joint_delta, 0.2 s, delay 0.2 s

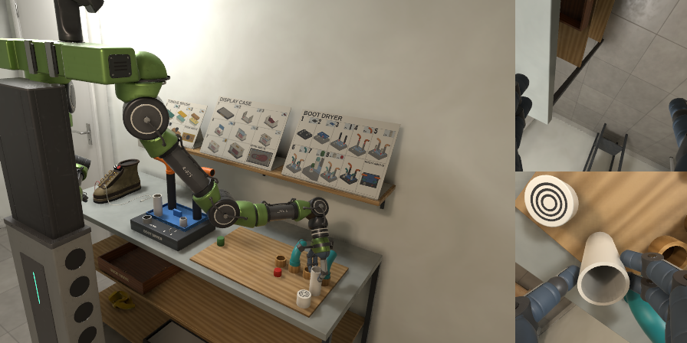R joints 39 29 60 -38 -91 -87, 475 -613 897, 2 3 -100, 66 75 4, 36, tips 0 -27 146, 12 26 147, -12 26 147. L joints 48 -20 122 -28 -111 -35, 230 476 928, 21 38 -90, -94 -18 -29, 126, tips 0 75 145, 12 -74 147, -12 -74 147. Torso joints 737. Base. Camera -609 -1021 1700, 80 50 -35, 54 -84 4

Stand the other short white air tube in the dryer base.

R498487535499490494481t500540478i500467486m500466486 B500500500
